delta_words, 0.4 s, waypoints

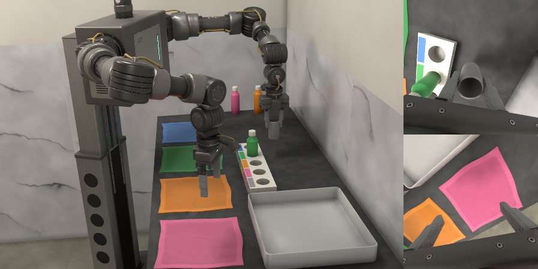R -9 672 1262, 0 100 0, -33 0 -95, 110. L 253 711 1812, 0 100 0, 99 0 11, 43. Base. Camera 855, -2 38 93, 100 5 0

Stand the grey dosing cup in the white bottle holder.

R right 0 L left 16 down 1 near 160 cw 1 close 3 B500500500
